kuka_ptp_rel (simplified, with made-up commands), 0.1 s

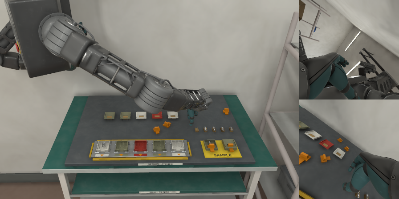R joints 51 45 -79 66 108 -39 -63, 574 -264 88, 0 1 -100, 48 88 0, 24, tips 15 20 124, 15 74 125, 6 43 74, -10 40 66. L joints -54 13 -7 138 155 -81 13, 146 147 518, -40 -20 90, -79 57 -22, 96, tips 15 12 123, 21 -106 124, 4 -106 125, -13 -107 122. Torso joints 567. Base. Camera -119 -1053 873, 42 73 -54, 87 -50 0

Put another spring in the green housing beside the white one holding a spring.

R: PTP_REL {A1 0.13, A2 -0.11, A3 0.11, A4 -0.33, A5 0.08, A6 -0.20, A7 -0.21}
R: GRIP(24.3)
L: PTP_REL {A1 0.37, A2 -0.08, A3 -0.17, A4 -0.10, A5 -0.07, A6 0.17, A7 0.05}
SET_base({forward 3.2, left -2.2, turn_left 0.00})
